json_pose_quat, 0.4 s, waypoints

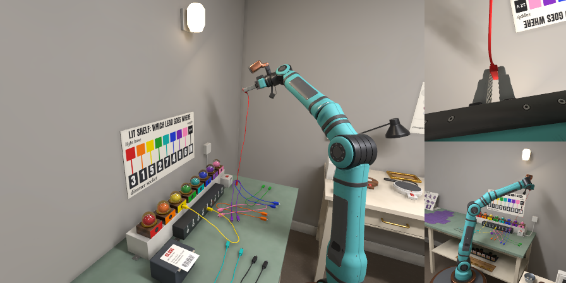R 724 -263 603, 89 26 -37, -28 96 0, 12. Camera 6 828 681, 64 -71 -29, -74 -67 1
{"arm": {"position": [0.724, -0.263, 0.603], "rotation": [0.554, -0.120, 0.820, 0.078], "gripper": 0.012}}

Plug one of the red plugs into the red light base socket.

{"arm": {"position": [0.723, -0.263, 0.604], "gripper": 0.000}}
